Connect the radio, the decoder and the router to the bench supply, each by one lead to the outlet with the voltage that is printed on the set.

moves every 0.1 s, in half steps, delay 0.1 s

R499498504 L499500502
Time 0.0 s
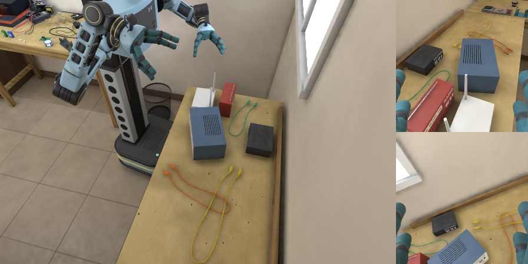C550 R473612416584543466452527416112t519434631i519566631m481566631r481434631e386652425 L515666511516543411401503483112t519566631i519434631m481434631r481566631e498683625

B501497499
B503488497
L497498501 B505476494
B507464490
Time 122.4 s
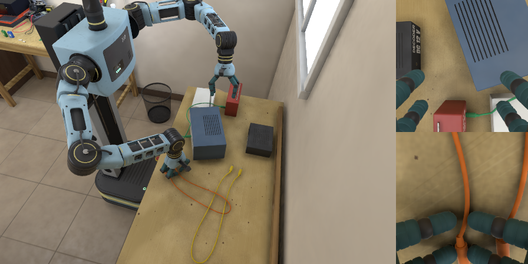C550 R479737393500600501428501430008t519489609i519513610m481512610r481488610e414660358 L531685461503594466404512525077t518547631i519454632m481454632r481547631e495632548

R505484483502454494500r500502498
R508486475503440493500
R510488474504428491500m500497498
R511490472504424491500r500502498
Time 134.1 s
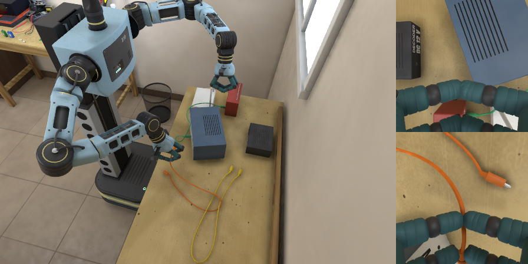C550 R476719398534594496411534532000t519494610i519508610m481509609r481490609e398654353 L531685461503594466404512525000t519504608i519494609m481495607r481505607e495632548

R495512524531544504500
R497512525530544506500
R496514526532544506500
R498512527531542508500 L496504490497500501500
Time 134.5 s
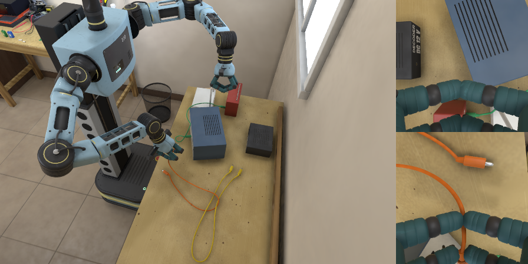C550 R475722402532595505424522561000t519494610i519508610m481509609r481490609e398655354 L531685461503594466404512525000t519504608i519494609m481495607r481505607e495632548

R498512527531542508500 L493516469495500502500
R498512525530542510500 L487532436491500505500
R498512525530544512500 L481548402486498509500
R498510525531544515500e510506502 L476560376482498512500
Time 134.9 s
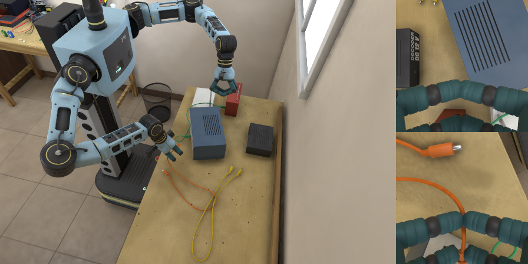C550 R475724406529595513438508578000t519494610i519508610m481509609r481490609e399657354 L529689453500593462404510525000t519504608i519494609m481495607r481505607e496635542

R498510525531544515500 L473568358478498513500
R500508528529542514500 L474570360478498511500e496554391
R498510527528542516500 L473570373481498510500e488552396
R500508528528542516500 L479566401484498507500
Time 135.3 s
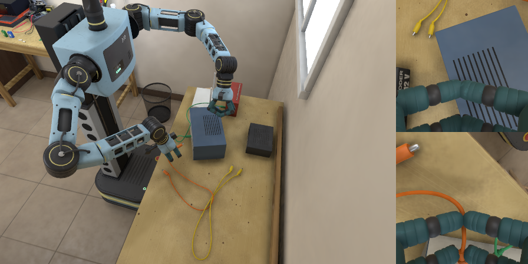C550 R475725410526594522459490590000t519494610i519508610m481509609r481490609e400658355 L525700430494588453403506523000t519504608i519494609m481495607r481505607e496643525

R500508528527542517500 L486560434488498504500
R501506530527542517500 L491548464
R503506531527542519500 L495532485
R504510534526540521500 L497520497
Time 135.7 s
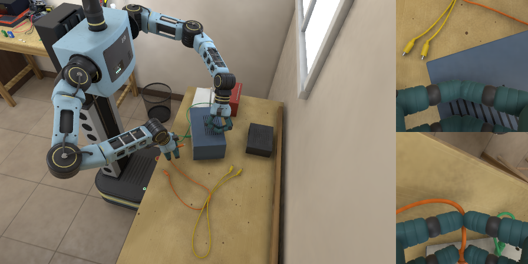C550 R476727415523592531483472595000t519494610i519508610m481509609r481490609e401661355 L524709421492586449403505523000t519504608i519494609m481495607r481505607e494649517

R504520543524536520500 L497514501498500499500
R507528548518528514500 L499514502
R508532551512518509500 L499516502r500485486
R507528542 L499518502m500515486
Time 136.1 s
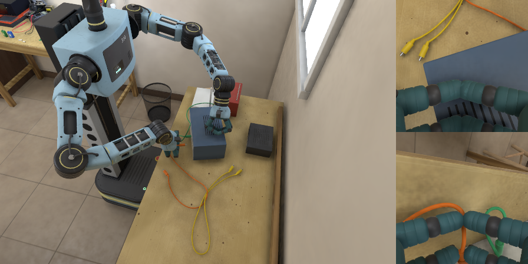C550 R477731422520590538503461592000t519494610i519508610m481509609r481490609e405665358 L524710421493585448403505523000t519504608i519494609m481495607r481504607e494650517

R505518526 L499518504
R504508512 L499518504499500502500
Lm500515488r500486488
hold
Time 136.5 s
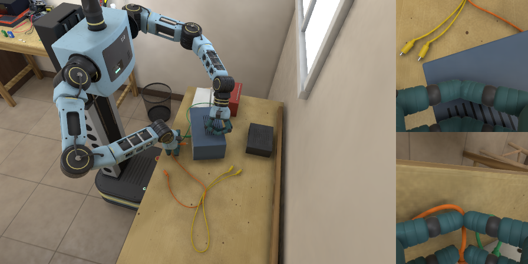C550 R477733425520590538504460592000t519494610i519508610m481509609r481490609e407668359 L524711421493586449403505523000t519504608i519494609m481495605r481504605e494650516

Lr500486489
hold
hold
R501500503
R503500503
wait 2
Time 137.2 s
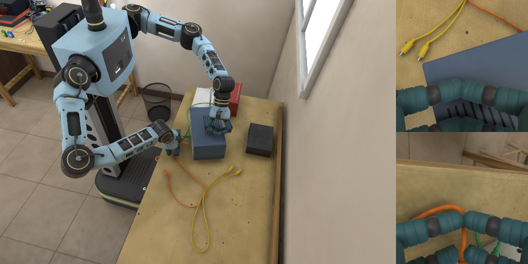C550 R477733425520590539504460592000t519494610i519508610m481509609r481490609e407668359 L524711421493586449403505523000t519504608i519494609m481495605r481504605e494650516

hold
R508498501499500502500
R514496502499500504500
R519494501499500508500
R522494500499500508500
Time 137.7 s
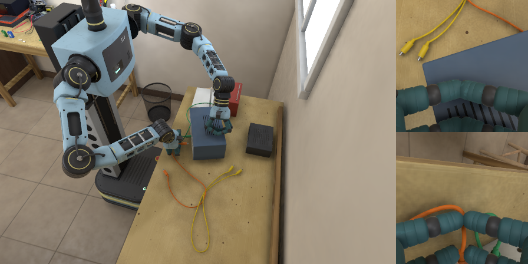C550 R479733425519590538504460592000t519494610i519508610m481509609r481490609e409668360 L524711421493586449403505523000t519504608i519494609m481495605r481504605e494650516

R518496503
R514500502
R512502503
R510504502
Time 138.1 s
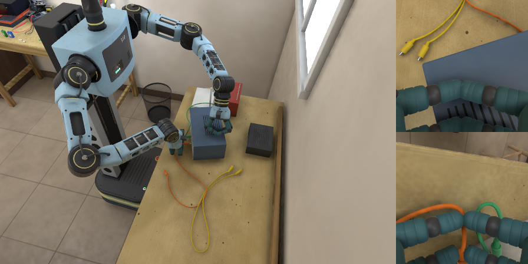C550 R482733425516591538506461592000t519494610i519508610m481509609r481490609e412669361 L524711421493586449403505523000t519504608i519494609m481495605r481504605e494650516

R509502504
R509500504
hold
R510498502
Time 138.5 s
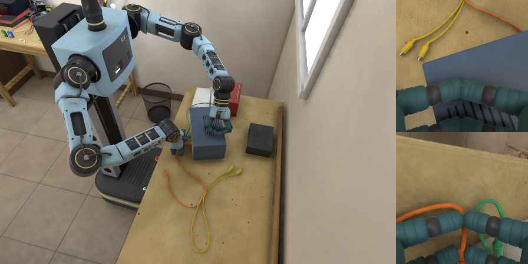C550 R482733425516591538505461592000t519494610i519508610m481509609r481490609e412670361 L524711421493586449403505523000t519504608i519494609m481495605r481504605e494651516

hold
hold
hold
Rt500504498i500494497m500497498r500504498 Lt500489491i500517484m500514490r500487490
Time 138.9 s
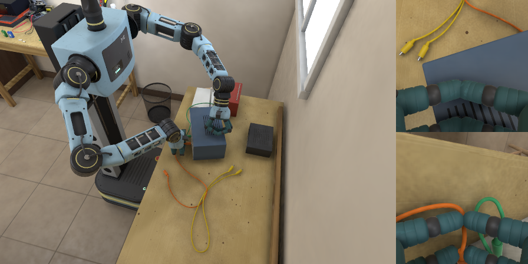C550 R483733425516591538505461592000t519494610i519508610m481509609r481490609e413670362 L524711421493586449403505523000t519504608i519494609m481495605r481504605e494651516

R508500501t500506496i500492494m500494496r500507495 L497514503t500491493i500515487m500512493r500489493
R512500503t500507494i500488491m500491493r500510493 L496514505t500492494i500514488m500510494r500490494
R514498503t500507494m500490493 L494514504i500513489m500509495r500491495
R516498502 L494516504t500493495i500512490m500509496r500492496
R516498502m500491494 L492516503i500511491m500509496r500493496
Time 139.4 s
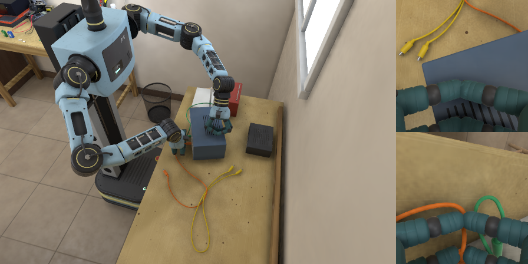C550 R484733425516591538505461592000t519495609i519507610m481508608r481491609e414670362 L523711421493586449403505523000t519504608i519494609m481494605r481504605e494651516

R514500502 Lm500508497r500493497
R516500502 Lt500494495r500494497
Li500511491
Li500510492
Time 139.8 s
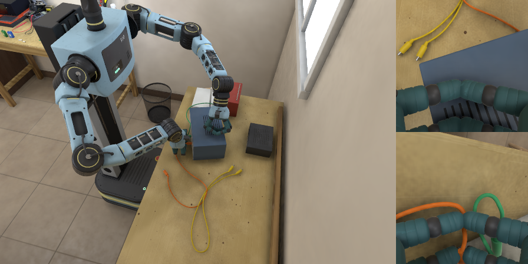C550 R484733426516591538505461592000t519495609i519507610m481508608r481491609e414670362 L523711421493586449403506523000t519504609i519494609m481494605r481504605e494651517

hold
hold
R506498500e506492500 Lt500494496r500494498
R500498500 Lm500508498
R496498499
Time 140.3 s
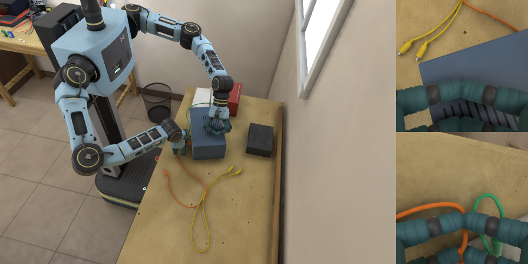C550 R484733426517591538505461592000t519495609i519507610m481508608r481491609e414669362 L523711421493586449403505523000t519504609i519494609m481494605r481504605e494650517

R494500500
hold
Lm500507498r500494498
Rt500505496i500492494m500494496r500507495
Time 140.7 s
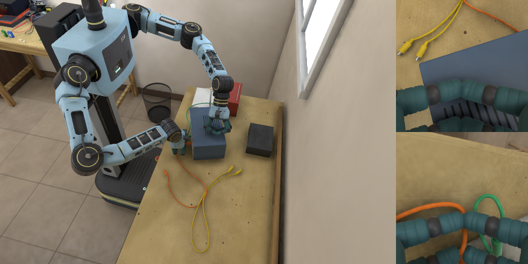C550 R484733425516591538505461592000t519495609i519507610m481508608r481491609e413669362 L523711421493586449403505522000t519504609i519494609m481494605r481504605e494650517

Rt500506496i500491494m500493496
Rt500506495i500490492m500492494r500508494
Rt500507495i500489492m500491494r500509494
Rt500505495i500491493m500492494r500508494 L499514502t500491493i500514488m500511494r500490494
R500500500t500498498i500498496m500499497r500502497 Lt500488490i500518483m500515490r500486490
Rt500490500i500507499m500507500r500494500 Lt500488489i500518482m500515489r500486489
Rt500489500i500510500m500509501r500492500
Rt500489500i500511500m500509501r500492500 Lr500486490
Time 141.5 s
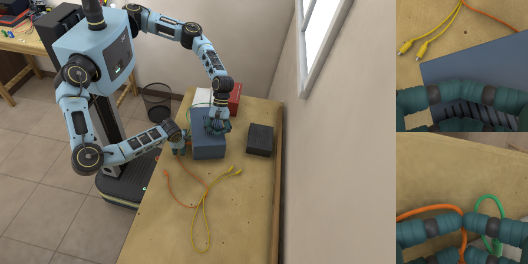C550 R484733425516591538506461592009t519487609i519512609m481513608r481487609e413669362 L523711421493586449403505523000t519503608i519494609m481495604r481504604e494650516

Rt500495500i500506500m500505500r500495500 Lt500489490m500515490
Rm500502500r500498500
hold
Rt500501500
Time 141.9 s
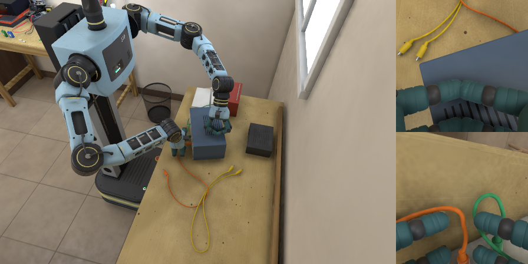C550 R484733425516591538506461592020t519482609i519518609m481518609r481482609e413669362 L523711421493586449403505523000t519503608i519494609m481495604r481504604e494650517

hold
R499496502 L497510503
R498488499 L497502503
R495474496 L497490503
